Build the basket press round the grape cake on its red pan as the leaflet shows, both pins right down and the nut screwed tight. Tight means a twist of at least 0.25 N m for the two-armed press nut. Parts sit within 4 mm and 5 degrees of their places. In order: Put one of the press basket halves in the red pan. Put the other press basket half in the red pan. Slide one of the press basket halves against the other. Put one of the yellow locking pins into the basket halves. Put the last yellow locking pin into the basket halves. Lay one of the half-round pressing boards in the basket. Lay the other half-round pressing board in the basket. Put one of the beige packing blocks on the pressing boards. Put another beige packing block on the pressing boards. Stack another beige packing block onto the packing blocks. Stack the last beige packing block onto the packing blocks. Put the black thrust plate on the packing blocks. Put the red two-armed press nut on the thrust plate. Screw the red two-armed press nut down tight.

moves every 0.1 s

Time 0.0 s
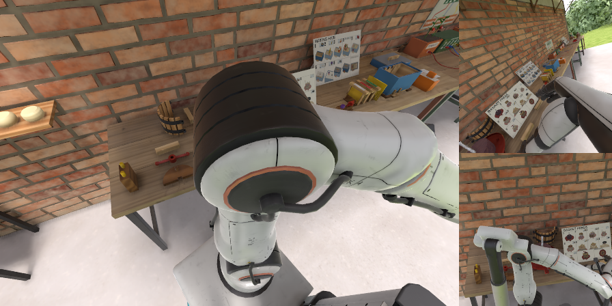C550 R592603357449552568579497562137t521485675i530648677m506649678r482650673l460647646e508530280

R499500500
R499497500
R499489500e499491500
R499481501e500482500
R500477501e500478500
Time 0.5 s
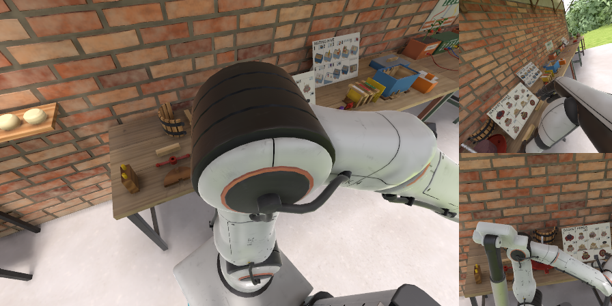C550 R592602357449552568579497562137t521485675i530648677m506649678r482650673l460647646e507532279

R499478500e500479500
R499484500e502480500
R499492500e502488500
hold
hold
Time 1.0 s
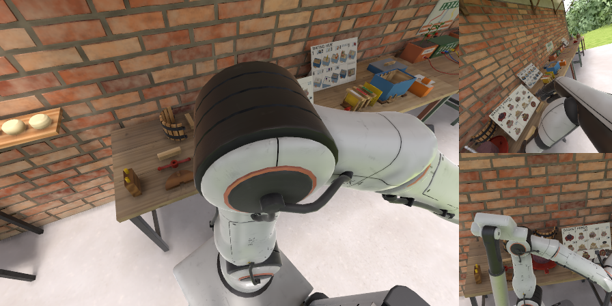C550 R592603357449552568579497562137t521485675i530648677m506649678r482650673l460647646e508530280

hold
hold
hold
B502495496
B505483488
B509469479
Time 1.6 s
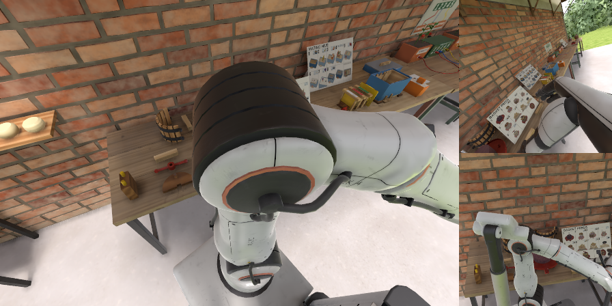C550 R592602357449552568579496561137t521484675i530648677m506649678r482650673l460647646e507530279

R502501504 B512458471
B515449464
B516444460
B516441459
B515444461
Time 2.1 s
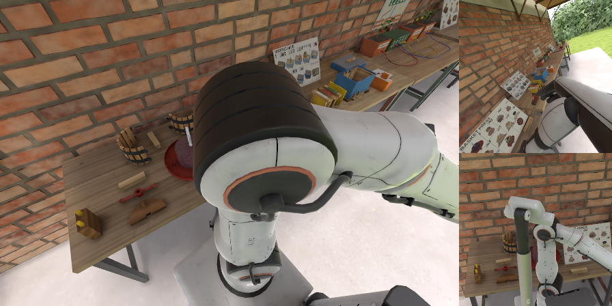C550 R592603357449552568579497562137t521484675i530648677m506649678r482650673l460647646e506530276

B514449464
B512458470
B509470478
B505484487
hold
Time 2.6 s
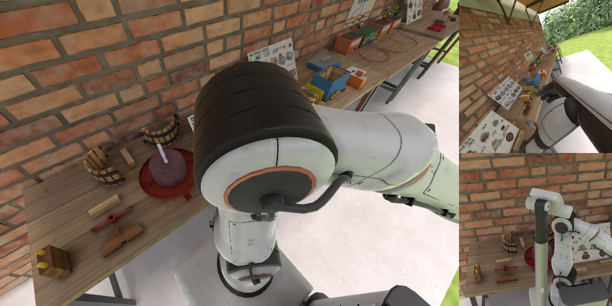C550 R591603356448552568578497562137t521484675i530648677m506649678r482650673l460647646e507530279

hold
hold
hold
hold
Rr500499500
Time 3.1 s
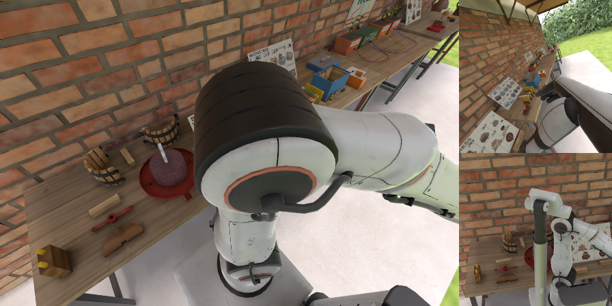C550 R592603357449552568579497562137t521484675i530648677m506649678r482650673l460647646e508530280

Ri502500500m501500500r500474501l501492504
Ri503500500m502500500r501432485l504456509
Ri503500500m503500500r503412443l509416484
Rr503438428l509419444
Rr502476441l507456432
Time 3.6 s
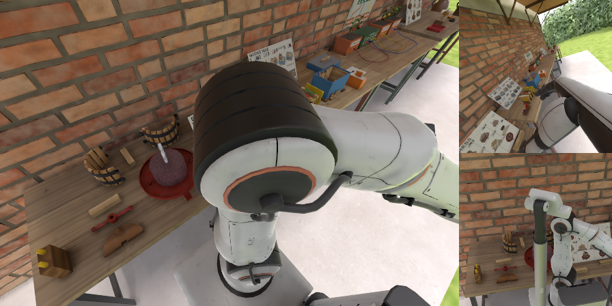C550 R592603357449552568579497562137t521484675i533648677m508649678r485559622l469563631e508530280

Rr501498474l502491458
Rl500502485
R498500501t500502501i500495501m500498500r500500496l500501495
R492499504500497499500t500507501i500489501m500492500
R484498509501493497500t500512502i501486501m500488500
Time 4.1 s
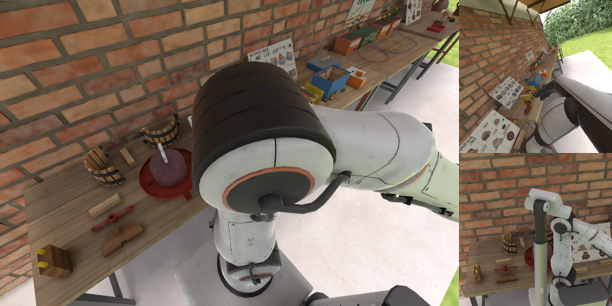C550 R589603358447553566577496564133t521488676i533640678m509644678r486557594l469555585e507530279

R473498516501489495500t500514501i501489500m500488500
R464498521501486494500i500489500m500488500
R457498524502483493500i500489500m500488500
R453498526503480492500i500489500m500488500
R451498525504480493500t500501498i500489500m500488500
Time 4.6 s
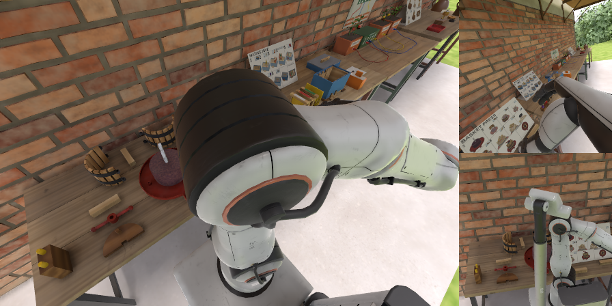C550 R567602369437559550552484584102t522501677i534622678m509625678r486557594l469555585e505531277

R449498525505479493500t500507499i500489500m500488500
R449499523505480493500t500511500i500489500m500488500
R448500522506480493500t500511500i500488500m500488500
R446502521507480494500t500512500i500488500m500488500
R444503520507480494500t500511500i500494500m500489500
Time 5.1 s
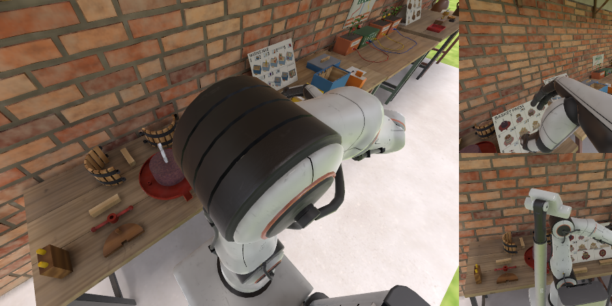C550 R538603380430565530514471595068t522516677i534603678m509606678r486557594l469555585e507530275

R443504518507480494500t500511500i500495500m500495500
R442506516508480495500t500511500m500496500
R442508514509481496500t500511500
R441508513510482496500t500502500i500497500m500497500
R440510511510482496500t500509499i499494499m500494499r500501497l501500497
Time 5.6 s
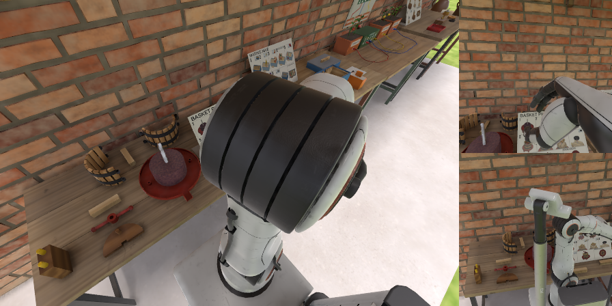C550 R506607387429570513475458587050t522529677i534599678m509600678r486557594l469555585e512530277

R438512509511482496500t500503500i500500499m501500500r501500500l501500500
R438513507511483497500t500506499i500499499m500499499r501500500l501500500
R437514505511483497500t499500500i501504500m500503500r500500502
R438515504511484497500t500499500
R437515504512484497500i500502501m500502501
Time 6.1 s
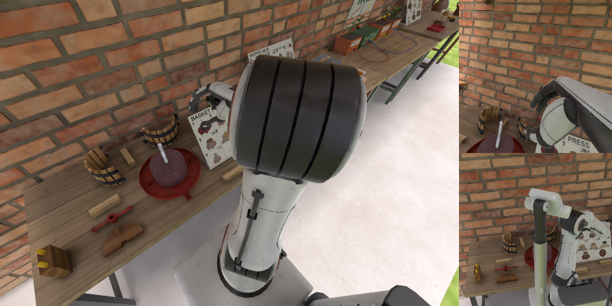C550 R472615390433574504445446564045t521533676i534600678m509599677r486557594l470555584e516530286

R437517503512484497500
R437518502512484497500
R438518501512484497500
R437518501513484496500
R438519501513485496500
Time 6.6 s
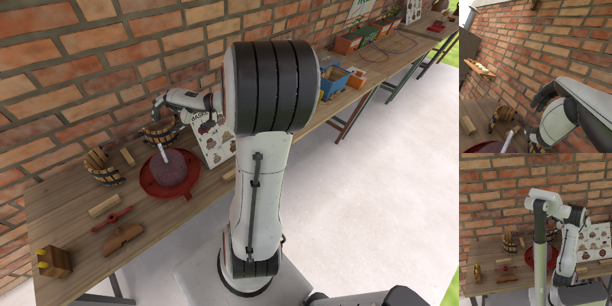C550 R438626391439580500424442530047t522533676i534600678m509600678r486557594l470556584e513533302

R439520499512485496500
R438521498513485496500
R439521498513485495500
R440522497513485495500
R439523497514485495500
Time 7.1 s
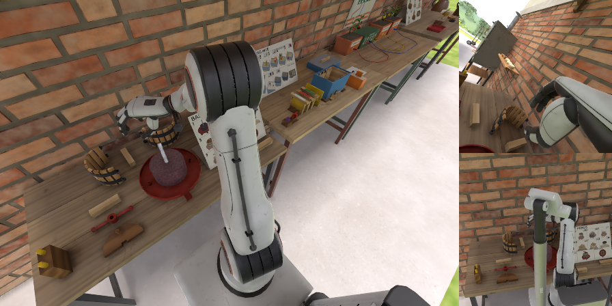C550 R405638390449586502414449492047t522533676i534600678m509600678r486557594l470556584e501540317

R440524496515486494500
R441524494514486494500
R441525493514486494500
R441526493515487494500
R441527491515487494500
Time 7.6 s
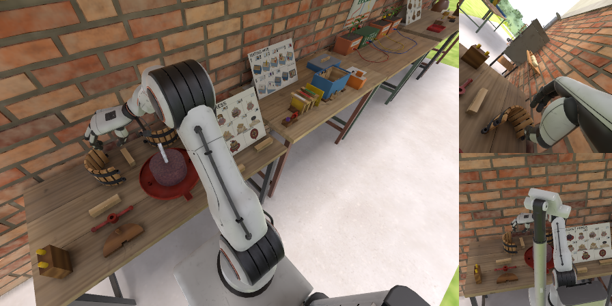C550 R373653387460591512415468458047t522533676i534600678m509600678r486557594l470556584e482551326

R442528490515487494500
R444528489516487494500
R445528488516488494500
R451526488514490495500
R457524489513491497500
